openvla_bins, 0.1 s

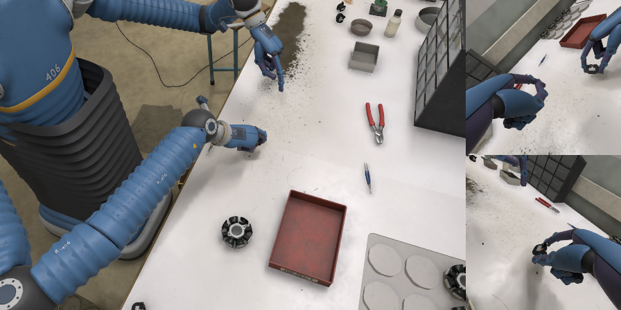R 32 -29 1022, 6 29 95, 99 -10 -4, 0, tips 25 59 142, 24 97 145, 6 31 67, -9 29 62. L 89 -242 1058, -5 68 73, -82 -45 36, 0, tips 35 -90 107, 30 -118 142, 5 -31 68, -8 -28 61. Camera 858, -1 -58 -81

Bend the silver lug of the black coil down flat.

133 132 125 141 127 131 0 128 128 128 128 128 128 128 128 128 128 128 128 127 145 122 125 132 135 0 128 128 128 128 128 128 128 128 128 128 128 128
